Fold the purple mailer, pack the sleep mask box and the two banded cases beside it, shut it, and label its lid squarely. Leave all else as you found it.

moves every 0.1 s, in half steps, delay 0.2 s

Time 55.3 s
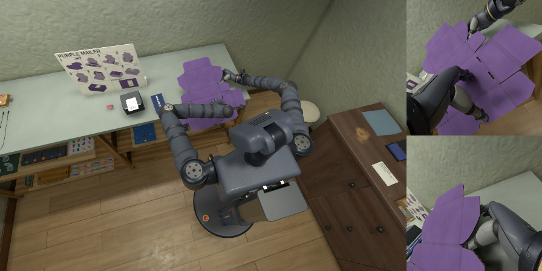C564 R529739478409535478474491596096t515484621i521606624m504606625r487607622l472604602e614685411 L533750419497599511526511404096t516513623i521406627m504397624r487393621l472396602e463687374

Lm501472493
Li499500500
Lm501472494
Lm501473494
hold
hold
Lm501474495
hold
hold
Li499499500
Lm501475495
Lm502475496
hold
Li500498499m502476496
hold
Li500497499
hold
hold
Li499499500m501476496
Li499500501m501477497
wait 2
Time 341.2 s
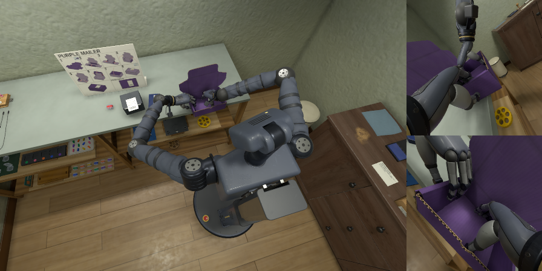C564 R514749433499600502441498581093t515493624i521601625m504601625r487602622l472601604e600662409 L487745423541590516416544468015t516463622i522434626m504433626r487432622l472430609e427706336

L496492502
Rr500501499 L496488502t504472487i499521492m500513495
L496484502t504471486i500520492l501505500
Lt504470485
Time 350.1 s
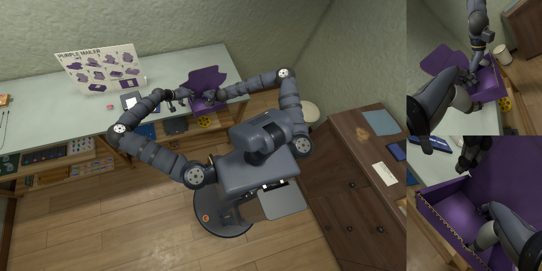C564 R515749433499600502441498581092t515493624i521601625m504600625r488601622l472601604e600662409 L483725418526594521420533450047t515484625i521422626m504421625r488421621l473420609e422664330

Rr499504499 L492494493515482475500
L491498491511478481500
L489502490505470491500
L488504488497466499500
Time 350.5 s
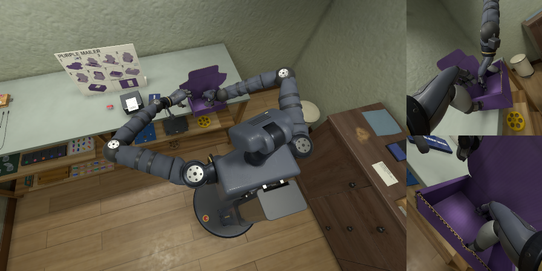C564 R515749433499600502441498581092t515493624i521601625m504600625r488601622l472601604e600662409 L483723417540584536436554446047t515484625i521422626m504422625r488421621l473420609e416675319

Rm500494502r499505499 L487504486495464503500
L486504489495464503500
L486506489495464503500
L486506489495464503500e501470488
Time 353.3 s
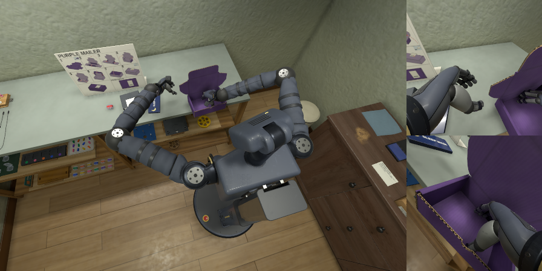C564 R515749433499600502441498581092t515494624i521601625m504601625r488602622l472601604e600662409 L461719437554582520534501406047t515484625i521422626m504422625r488421621l473420609e421666329

L503508554507500477500
Rr499504499 L526508536509500472500
L540508519510500469500
Rr499505499 L543508506511498468500
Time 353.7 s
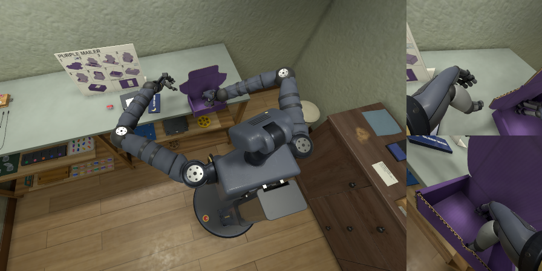C564 R515749433499600502441498581092t515494624i521601625m504601625r488601621l472601604e600662409 L462719446564573523533500406047t515484625i521422626m504422625r488421621l473420609e422672334

L532508493511498468500
Rm500495502 L518508482511500468500
L510510475509500476500
Rr499505500 L511510468
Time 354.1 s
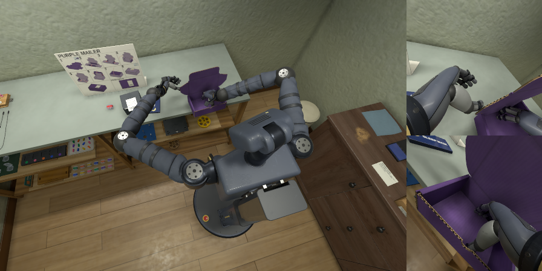C564 R515749433499600502441498581092t515494624i521601625m504601625r488601621l472601604e600662409 L471719446579554529534500406046t515483625i521422626m504422625r488421621l473420609e421681334

L517508470501500497500
Rr499505499 L519508475t500503500
Rm500495502 L524508484t501505500e497478499
L528504493t501507500
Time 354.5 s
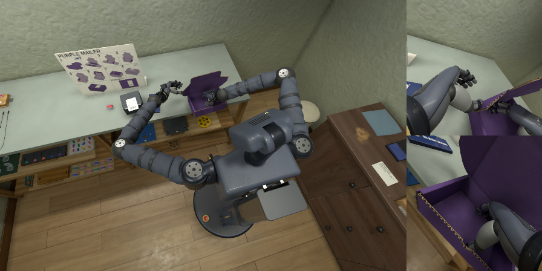C564 R515749432499600502441498581092t515494624i521601625m504601625r488602622l472601604e600662409 L474720439583547531534501406042t514480624i521422626m504422625r488421621l473420609e419686327

L532500502t501508500
L534496511t502509500
L523498511t503509501
hold
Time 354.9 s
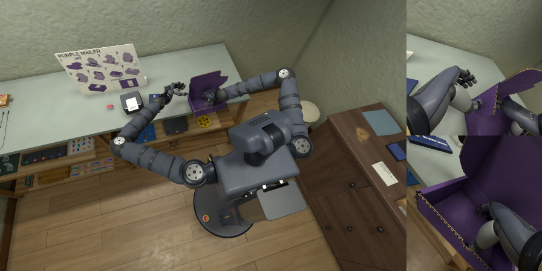C564 R515749432499600502441498581092t515494624i521601625m504601626r487601622l472601604e600662408 L479720437583547531534501406044t513481624i521422626m504422625r488421621l473420609e419681327

L503504505
Rm500496501r499505498 Lt502502500
Lt502501500
Lt502500500
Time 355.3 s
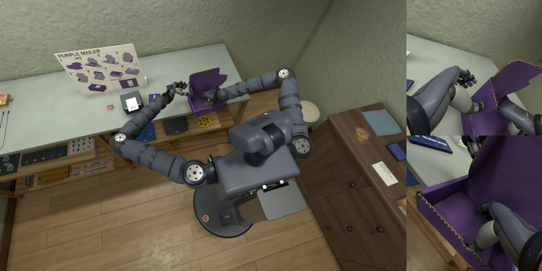C564 R515749433499600502441498581092t515494624i521601625m504601626r487601622l472601604e600662408 L481719438583547530534501406051t515488624i521422626m504422625r488421621l473420609e420679330

Lt502499500
Rr499506499 Lt501499500i500502500m500502500r500501500
L509502509t500490500i500510500m500510500r500510500l500509500
L519502513t500488500i500512500m500512500r500512500l500510500
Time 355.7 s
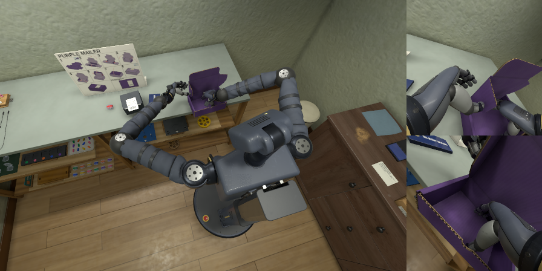C564 R515749432499600502441498581092t515494624i521601625m504601625r487601621l472601604e600662408 L481719438583547530534501406050t516487624i521422626m504422625r488421621l473420609e420678330

L525502515t500488500i500513500m500512500r500511500l500510500
Rr499504498 L522504514t500489500i500511500m500511500r500511500l500511500
L519504513t500489500i500501500m500501500r500504500l500505500
Rm501495501 L518504514t501497499i500504499m500501499r500506500l500507500
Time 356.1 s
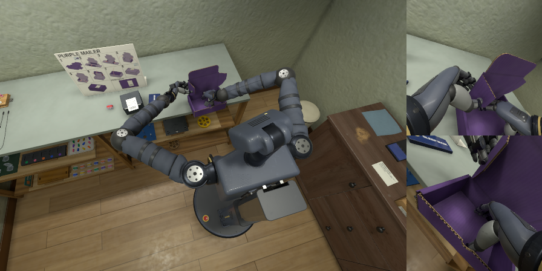C564 R515749432499600502441498581092t515494624i521601625m504601625r487603622l472601604e600662408 L485719439583547530534501406027t515477625i521435626m504435626r488434621l473431610e421675333

L517504516t502481494i499512496m501506497r500502499l500505500
Rr500505499 L514506515t505468485i499522491m501511495r500505498
L511504515t506462480i499523489m501512495r500507498
Rm500495502 L509504514t504473485r500504499
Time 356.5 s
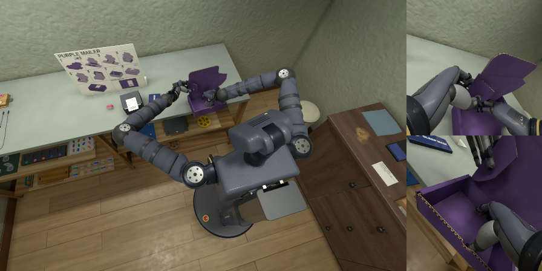C564 R515749433499600502441498581092t515494624i521601625m504601625r488602621l472601604e600662408 L489719441583547530534501406011t515467623i520442625m504440624r488439621l473440610e424671337

Rr499504499 L510502513t504472485i499522490m500511496r500503499l500504500
L513502514r500503499
Rm501495502 L514502511t504471485i498523490m500512496l500504500
L513504505i500523489l500503499
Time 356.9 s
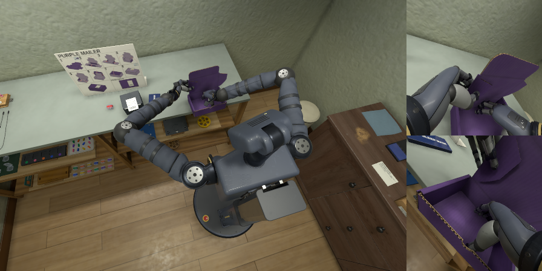C564 R515749433499600502442498581092t515494624i521601625m503601625r487602622l472601604e600662408 L489719443583547531535501406001t516460621i520445624m505444623r488443620l473443610e425670339

Lt504474488i500519492m500510496
Rm503495502r501504499 Lt503479490i500516493m500508496
Lt502484494i500512495m500506497r501502500
Rm504495502 Lt501490497i499509497m501504499r501501500
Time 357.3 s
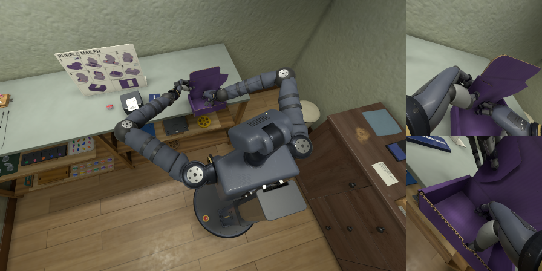C564 R515749433499600502442498582092t515494624i521601625m502601625r487601622l472601604e600662408 L490719443583547531535501406001t515461621i520446624m504445624r487443620l473447609e426669340

Lt501495499i498506498m501502499
L509506500t501497499i500503499m500501499
Rm504495502 L506506495t501499500i501500500m499500500r499500500
L500504491t501500499i501498500m499499500r499498500l500498500
Rm504496502 L493504486t501502500i501497500m500498500r500497500l500496500
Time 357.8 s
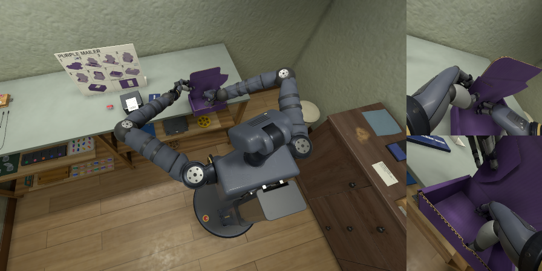C564 R515749433499600502443498582092t515494624i521601625m503601625r488601622l472601604e600662408 L490719443583547531534501406003t515463622i522446625m504444624r488443621l473447609e426669340

L482504482t501503499i501496499m500497499r500497499l500495500
Rr499505498 L471504481t501510501i500488500m500490500r500492499l499485500
R497528495m504495501 L464504484t501515501i500484499m501486499r500489499l499487501
L462504489t500515502i498485500m501487499r501489500l500489501
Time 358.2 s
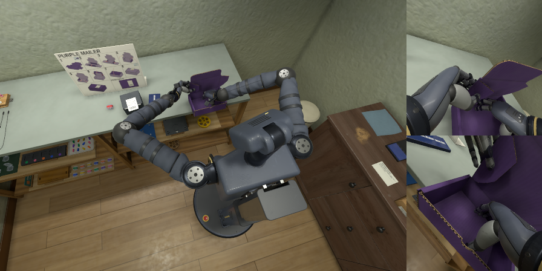C564 R515749433499600502442498582091t516495624i521601625m504602626r489602622l472601604e600662408 L489719439583547530534501406014t515468622i524440625m503438625r487436621l473442609e423670335

L463504491t500505501i498493500m502492499r500495501l500492500
L465504488t500499501i498500501m500499501
Rr499505499 L477502489m500503501r500502500
R499528494r499505499 Li500503500r500501500
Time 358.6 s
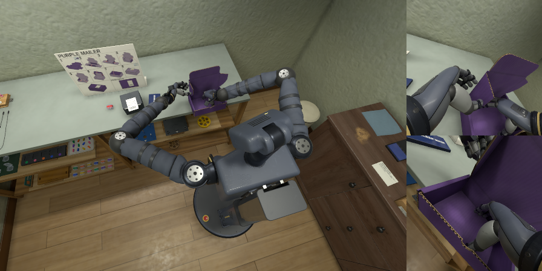C564 R515749433499600502443498582092t516494624i521601625m504601625r488601621l472601604e600662408 L482719436583547530534501406043t515482624i522425625m504424624r488425621l473428610e420677329

Rr499505499 Lm500503500
Li500501500
hold
Rm502496501r499504499
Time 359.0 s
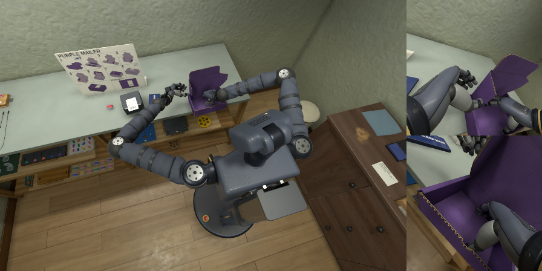C564 R515749433499600502442498582091t516495624i521601625m505601625r487602621l472601604e600662408 L480719434583547530534501406036t515479624i521428625m504427625r487427621l472425609e418679326

hold
Rm501496501 L496504506
Rm501496502
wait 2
Rt501509502i500494500m500492501r500495500 L494506465495502513500t500505500i500495500m500495500r500495500l500495500e495456476
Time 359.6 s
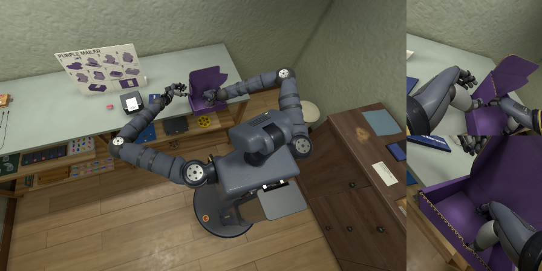C564 R515749433500600502442498582091t515495624i521601625m505601625r487602622l472601604e600662408 L479719434583547530534501406036t515479624i521428625m504428625r487427621l472425609e418679326

R500520496495500498500t500514501i500487500m500487500r501488500l500495503 L491506425490504525500e493420452
R505488497495506498500t500514501r501488500 L488502410489502528500e491436434
R511448499495514498500i500489500m500487500r500488500l500494503 L493504415490502529500m500498500e485488427
R521414503496518502500t500509499i500488500m499488500r500488500l501492503 L507504430490504531500e488516446
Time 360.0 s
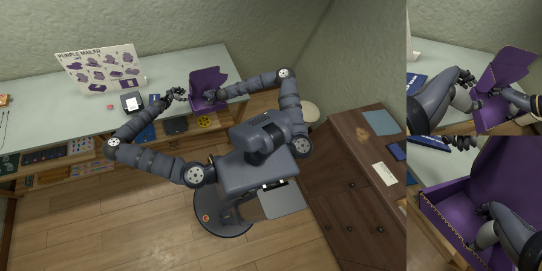C564 R515749433500600501443499582080t515499625i521591625m504597625r487594622l472598606e600662408 L478720424577558527533500405044t515483624i521423625m504423625r487422621l472420609e417671321

R535406499494520507500t500501499i500499500m499496500r500494500l501490502 L520504449490506531500e494512478
R555422500493522514500t501516499i500493500m500495500r500496500l500489501 L534504475490506531500
R572438508491520518500t500501500i500497500r500498500l500497500 L547506497490506531500
R586462517489516523500t500503500i500495500m500495500r500497500l500495500 L553506508490506531500
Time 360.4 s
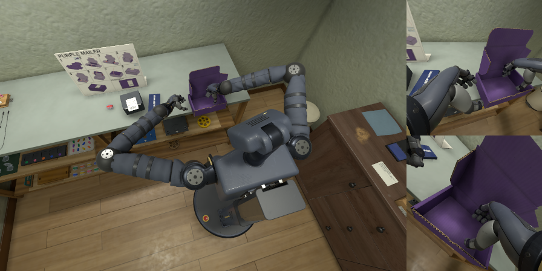C564 R521732433496600498455500589058t515510624i521583626m504583625r488582622l473587609e607652405 L479721410563575520530501405046t515484624i521423625m504422625r487422621l472420609e415670309

R594478526489510528500t500507499i500495499m500497500e628520472 L553506508490506531500
R600488528488508530500t501526495i500487498m500494499e630532462 L551506505492506530500
R599490531488508530500t500499500i500501500m500499500r500499500e621540456 L551506505493506532500
R578492543490506529500e588536462 L552504511493508532500
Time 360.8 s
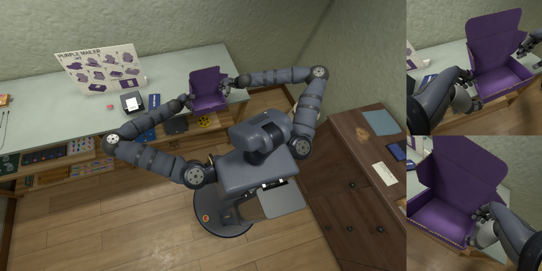C564 R539724437477597491465500594042t516520624i521575625m504579625r488579622l473580609e631652401 L490723411544589512526500403046t515484624i521423625m504422625r487422621l472420609e419664322

R553494559491504527500m500501501e550532479 L553504519492510530500
R520494579492504521500 L551506524494510529500
R495494593493502519500 L550506527494510529500
R485494598494500516500 L551504529494512529500e580462570
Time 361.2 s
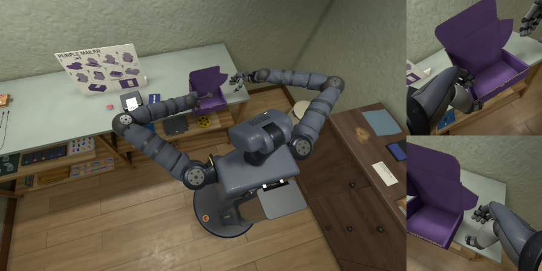C564 R554722447457589485469501595045t515517624i521577625m504578625r488578622l473580609e651660393 L500725414523597505519500402046t515484624i521423625m504422625r487422621l472420609e429655339

R485494594496500515500 L552504531496512529500
R491496560499500512500 L530506550498508519500
R497500521 L502510570
L490506553501500502500
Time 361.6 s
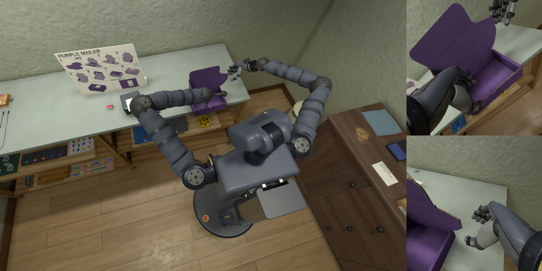C564 R550720467446582482469501595046t515516624i521578625m504578626r488578622l473580609e644668399 L510726421501600500511500401046t515484624i521423625m504422625r487422621l472420609e446648354

L493502519
L498500501502500499500
L501500497
hold
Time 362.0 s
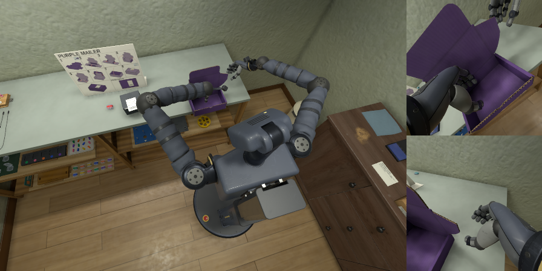C564 R550720468446582482469500595046t515516624i521578625m504578626r488578622l473580609e643670400 L509727430500600500511500401046t515484624i521423625m504422625r487422621l472420609e451650360

hold
L499498498
R498498501 L500496496
hold
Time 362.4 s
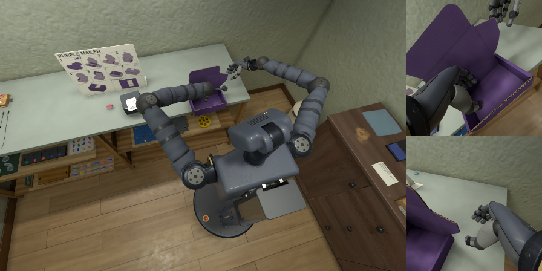C564 R550720468446582482469500595046t515516624i521578625m504578626r488578622l473580609e643670400 L509727429500600500511500401046t515484624i521423625m504422625r487422621l472420609e450651359

hold
hold
L506524508t500508500i500492500m500492500r500492500l500492500
L510550513t500517500i500483500m500484500r500483500l500488499e518524525
L508574512t500520500i500481500m500481500r500482500l500486497e517534527
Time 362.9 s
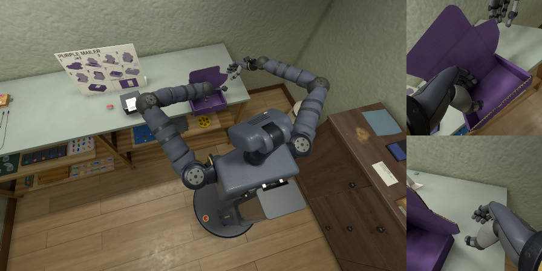C564 R550720469446582482469500595046t515516624i521578625m504578626r488578622l473580609e643669400 L509726429500600500511500401046t515484624i521423625m504422625r487422621l472420609e450650359

L502582508i500487500m500487500r500487500e509544524
L499570503l500493497e504540518
L498550501
L498528501
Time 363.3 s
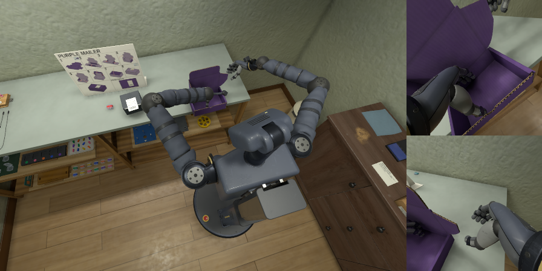C564 R550720469445582482469500595046t515516624i521578625m504578626r488578622l473580609e643670400 L511741431500600500511500401086t515504625i521402626m504403625r487403622l472404607e453658364

L501514502
L499510503
L499510503
L498512501m500499500
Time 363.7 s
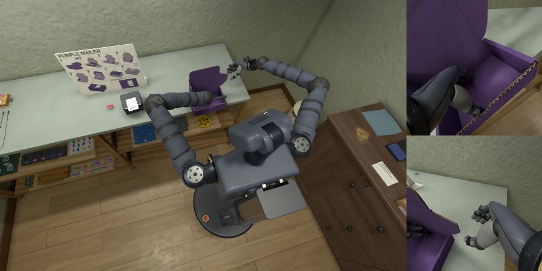C564 R550720468446582482469500595046t515516624i521578625m504578626r488578622l473580609e643669400 L510748432500600500511500401089t515505625i521401626m504401625r487401622l472401605e454662366

L498514501
L498514501
hold
hold
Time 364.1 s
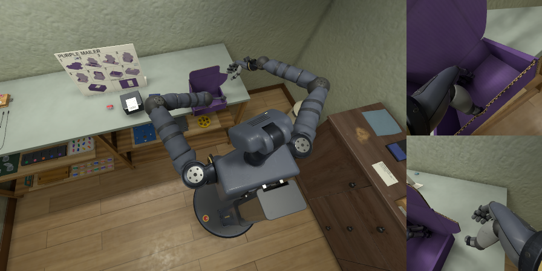C564 R550719468445582482469500595046t515516624i521578625m504578626r488578622l473580609e643669400 L510749432500600502511502401089t515505624i521401626m504402625r487401622l472401605e454663367

R491504533495500509500 Lm500498501
R481504558493500519500
R470508539491500524500 Lm500498501
R461506505490500529500 Lm500497501
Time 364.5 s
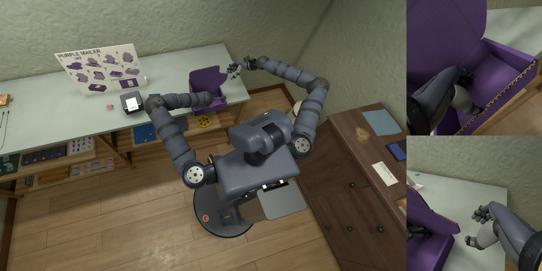C564 R549719470443580481469500595046t515516624i521578625m504578626r488578622l473580609e641672402 L510749432500600502511502401089t515506624i521401626m504402625r487401622l472401605e454664367

R459504484490500531500
R466506476490500531500 Lm500496500
R483508475489500534500e523542487
R501508473489500532500e531546481 Lt500499500m500495500
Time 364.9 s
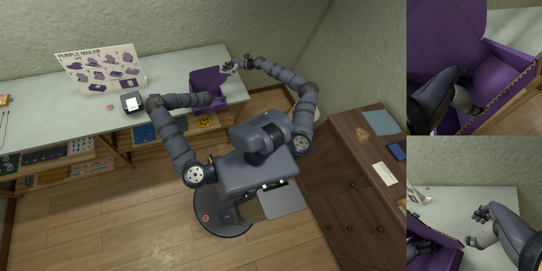C564 R541720473428565476468501595046t515516624i521578625m504578626r488578622l473580609e638682404 L510749432500600502511502401089t515506624i521401626m504402625r487401622l472401605e454664367

R510508469492502520500t500499500
R508508465497500508500
R503508465
R499508470500500500500 Lm500495500
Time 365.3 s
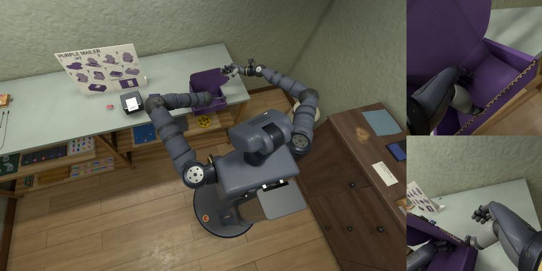C564 R540720466417548472469501595045t515518624i521578625m504578626r488578622l473580609e644690401 L511749432500600502511502401089t515506624i521401626m504402625r487401622l472401605e454663367

R489506472t499495501
R483502477t499493501
R473498484t500492501 Lt501500500
R469496490t501491501 Lm501495500
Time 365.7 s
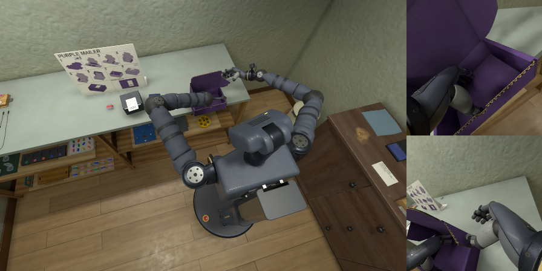C564 R540721460416547473469500595042t515521624i521578625m504578626r488578622l473580609e648690398 L511749432500600502511502401089t514505624i521401626m504402625r487401622l472401605e454663367

R478496495t502491501
Lm501494500
Lt501500500
Rt502498500
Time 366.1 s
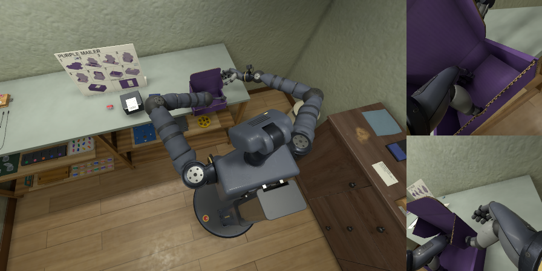C564 R535720457416547472469501595048t513514625i521578625m504578626r488578622l473580609e646687400 L510749432500600502511502401089t515505624i521401626m504402625r487401622l472401605e454663367

R495502503t502502500i500496500m500495500r500496500l500496500 Lm500494500
R486500498t501512500i500488500m500487500r500488500l500488500
R476500496i500488500m500487500r500488500l500488500
R473502495t500513499i500488500m500487499r500488500l500488500
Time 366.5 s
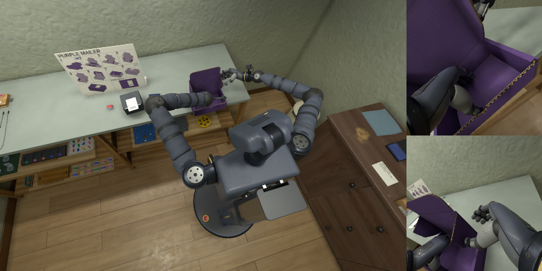C564 R535720457416547472468500595049t514512625i521577625m504577626r488577622l473579609e646687400 L510749432500600502511502401089t515505624i521401626m504402625r487401622l472401605e454663367

R474504497t500513499i500495500m500494499r500495500l500495500
R477502498t501513500i500501500m500500499r500494500l500495500 Lm500493500
R477502498t502508498i500495499m500497499r500494500l500495500
R478504500t503522491i500486495m501491496r500496498
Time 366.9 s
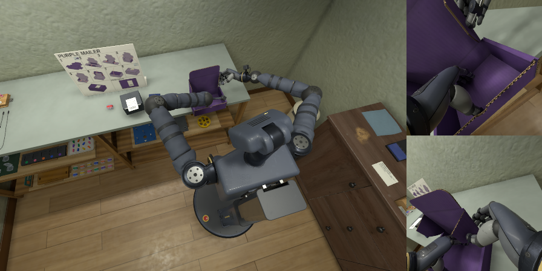C564 R530720455416547472469500595023t514525625i521563626m504563626r488563622l472564609e642684402 L510749432500600502511502401089t515505624i521401626m504401625r487401622l472401605e454663367

R479504503t505535482i499477491m501486494r501491497
R482502504t506536481i499479491m501487495r501491497
R486500504t505528485i499481492m500488496r501496499l500498500
R487500500t505528485r500495498l500496500
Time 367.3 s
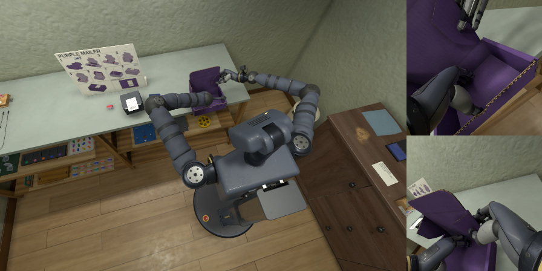C564 R526720455416547472469500595001t515540620i521555623m505557622r488558621l472560609e640684403 L510749432500600502511502401089t515505624i521401626m504401625r487401622l472401605e454663367

R486500498t505530484i498480491m500487495l500495500
R487502495i498479491m501486495l500495500 Lt502501500m502496500
R488502494t504527487i498482492m501488495 Lt502502500
Rt503522491i498486494m501492497r501496499 Lm503498500
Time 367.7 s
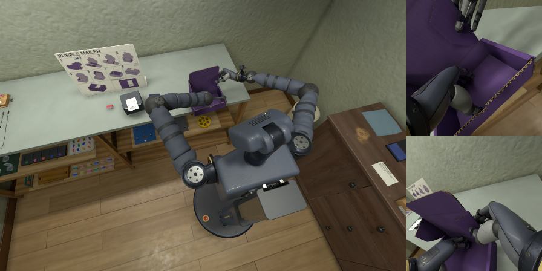C564 R525720456416547473469500595000t514540621i521554624m504555624r487557621l472556609e639683404 L510749433500600502511502401089t515504624i521401626m503398625r487401622l472401605e454663367

Rt502515495i498490496m500495498r501497499
Rt502508498i499494498m500497499 Lt502503500m503499501
Rt501504500i500496499m500498500r500498499 Lt501496501i500501500m502500500
R490504494t501502500i500498499m500498500 Lt501489501i499505501m501503500
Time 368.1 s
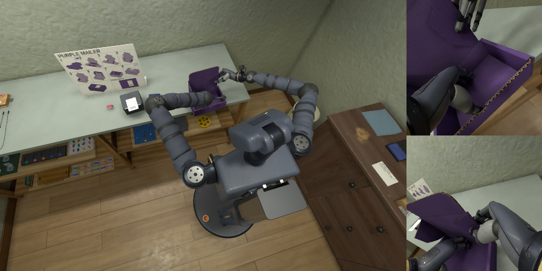C564 R525720456416547473469500595001t514538622i521553624m504555625r488557621l472553609e638683404 L510749433500600502512502401089t515504625i521401626m503398625r487401622l472401605e454663367

R495504489t500501500i499499500m500499500r500499500 Lt501478501i499510501m501506500
R501504488t500501499i500501500m500500499r500501500l500501500 Lt502469500i499514502m501509501
R511502490t501499499i500502500m500502499r500502500l500503500 Lt502474501i500510501
R519504493t501498499i500503499m500503499r500503500l500504500 Lt501488500i500504500
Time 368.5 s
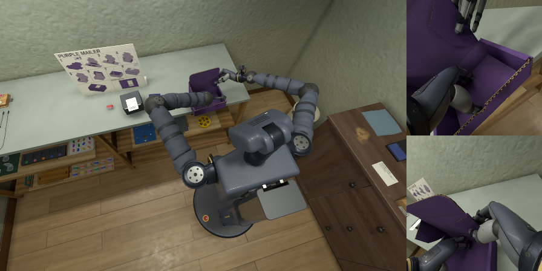C564 R525720455416547472469500595004t513536623i521554625m504556625r487558621l472553609e639683404 L510749432500600501511501401081t514499625i520406626m503400625r487401622l472401605e454663367

R530504497t501497499i500504499m500503499r500503499l500505500 Lt501500500i500499500m500501500
R537504504t502489500i500514500m500512499r500509499l500515500 Lt500505500i500496500
R538504511t502485501i500517500m501514499r501511499e526510485 Lt500508500i500495499m500499500
R533504513t501489502i500516500m501512499r501509500 Lt500510500i500494499m500498500
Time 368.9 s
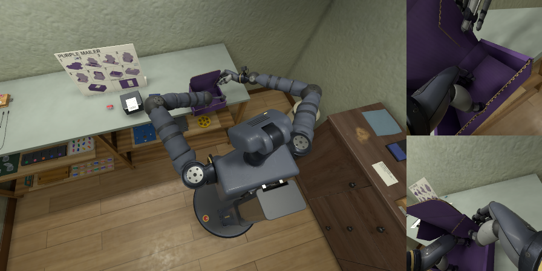C564 R529719453416547472468500595015t513532622i521560624m503563625r487565622l472558609e642683402 L510748432501600501511501401066t515489626i520411627m504404626r487401622l472401605e454663366

R532502511t500497501i500510500m501504500r500503500l500508500 Lt500510499i500495499
R534502506i500500501m500498501 Lt500511499m500497500
R523500502i500495501
Rr500499500 Lt500511499i500499500
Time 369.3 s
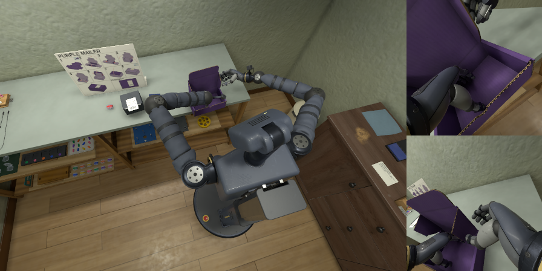C564 R537720455416547472469501595042t515520624i521579625m504576625r488574621l472573609e647686399 L510748433500600500511500401071t515491626i521404626m504405626r487401622l472401605e454663367

Ri500497500m500499500 Li500499500m500497500
hold
Lt500507499
Li500499500
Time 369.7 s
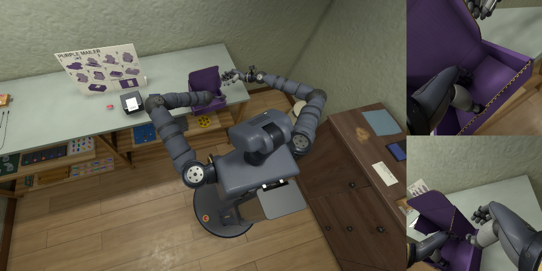C564 R539720455416547472469501595037t515521624i521573626m504573625r487573621l472575609e649687398 L510749433500600500511500401079t515497626i521403626m504404625r487401622l472401605e454663367

R510498498504496494500 L496512495500498500500t500506498m500497500r500499500
R528494493509488482500 L492504497500492500500t500507498i500497499m500495500r500497500l500498499
R541492489513482476500 L493498508498492501500t500509498i500495499m500493500r500495500l500497498
R544492486512480474500 L499498527t500507499l500497498
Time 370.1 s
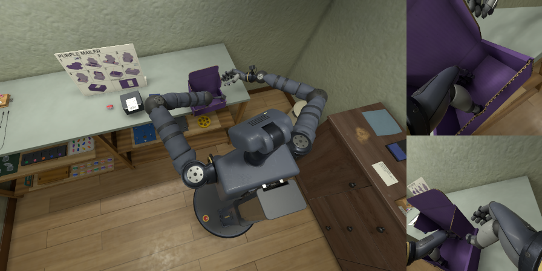C564 R540720455419550471466500594037t515521624i521573626m504573625r487573621l472575609e650686397 L510749433500600501512500401084t515501625i521401626m505403625r487400622l472400605e454663367

R543492484512478474500 L507498548500502500500t501507499m499495500
R544492486515478475500 L512500567500506500500t501507498m499496500e534510521
R544492486515480475500 L514500580500508500500t502508498m499495500r500498499e535524523
R544492486514480473500 L513500583502508499500t502509497e534542526
